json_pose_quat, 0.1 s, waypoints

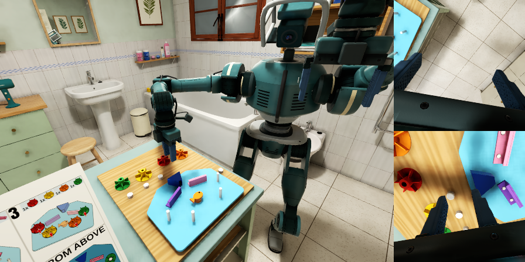R 433 -335 127, 0 0 -100, 46 89 0, 38. L 403 109 383, 0 0 -100, 0 100 0, 110. Base. Camera 885 11 527, -78 -40 -48, -43 90 -5
{"right": {"position": [0.433, -0.335, 0.127], "rotation": [0.001, 0.236, 0.972, 0.000], "gripper": 0.038}, "left": {"position": [0.403, 0.109, 0.383], "rotation": [0.000, -0.001, 1.000, -0.001], "gripper": 0.110}, "base": [0.000, 0.000, 0.000]}

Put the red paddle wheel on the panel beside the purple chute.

{"right": {"position": [0.400, -0.383, 0.127], "rotation": [-0.002, 0.315, 0.949, 0.003]}, "left": {"position": [0.402, 0.109, 0.384], "rotation": [0.001, -0.001, 1.000, 0.000]}}
